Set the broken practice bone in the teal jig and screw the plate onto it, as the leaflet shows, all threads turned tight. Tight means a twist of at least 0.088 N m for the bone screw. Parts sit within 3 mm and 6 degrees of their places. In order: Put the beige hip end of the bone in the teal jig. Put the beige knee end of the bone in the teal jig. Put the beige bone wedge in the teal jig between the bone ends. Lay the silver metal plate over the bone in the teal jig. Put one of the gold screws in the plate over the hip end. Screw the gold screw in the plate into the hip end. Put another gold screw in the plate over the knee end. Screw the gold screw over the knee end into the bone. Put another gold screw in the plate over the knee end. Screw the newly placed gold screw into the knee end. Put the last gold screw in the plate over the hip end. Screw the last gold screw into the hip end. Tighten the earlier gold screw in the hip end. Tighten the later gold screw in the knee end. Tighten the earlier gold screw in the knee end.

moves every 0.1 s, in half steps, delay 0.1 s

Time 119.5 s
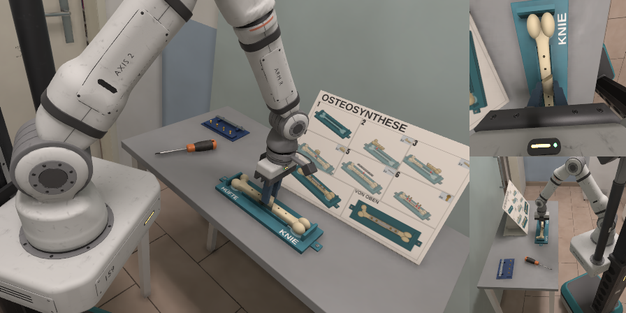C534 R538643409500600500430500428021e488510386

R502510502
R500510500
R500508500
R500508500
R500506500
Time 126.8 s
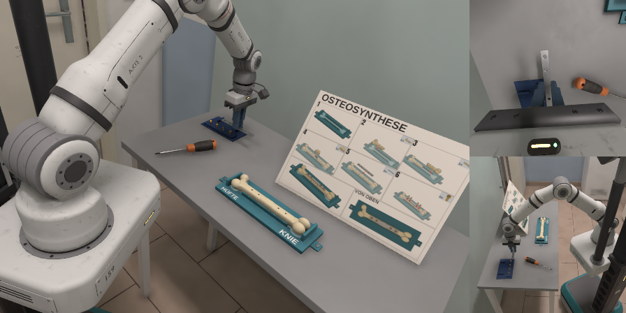C534 R517636488500600501434501425013e475524424

R521498371498502500500
R521498373
R521498371498502500500
R521500371498504500500
R521500371
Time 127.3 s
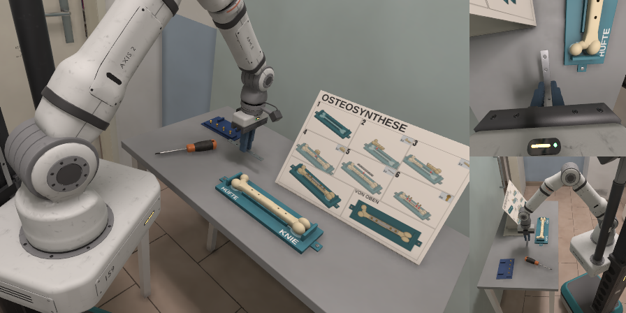C534 R523636454500600500433501426013e477512406

R521500373500502500500
R521498375500502500500
R521498379
R517500401498502500500
R512502427
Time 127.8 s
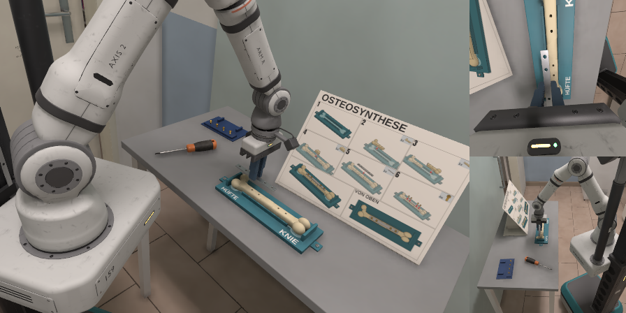C534 R529636421500600501431501427013e479505389

R508500451
R507500462
R507502468
R507506470500502500500
R504512480
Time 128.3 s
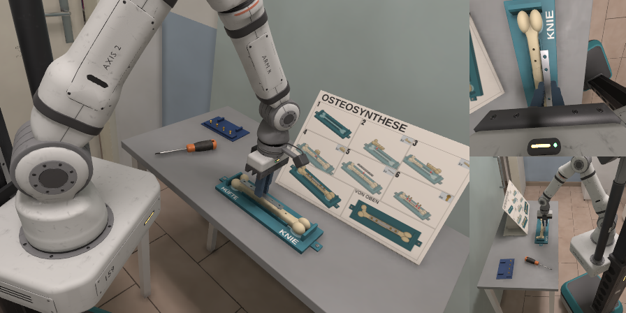C534 R532637407500600500431500428013e480504383

R501516490
R498512496
hold
R500500500
hold
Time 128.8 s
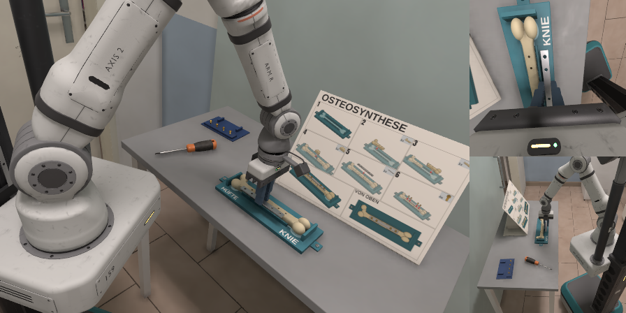C534 R532639404500600500430500428013e483505382

hold
hold
R504500504
R509502509
R515506515
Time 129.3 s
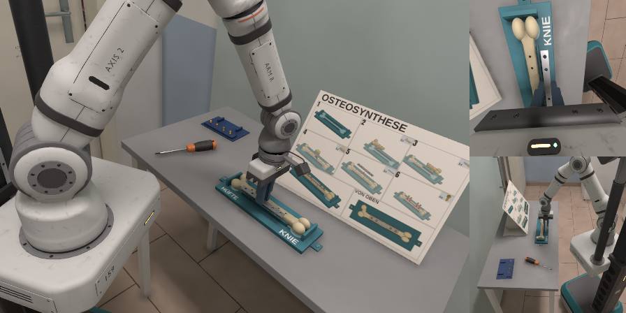C534 R533640405500600500430500428013e483505382

R519506518
R520508520
R519508518
R513508513
R509506509
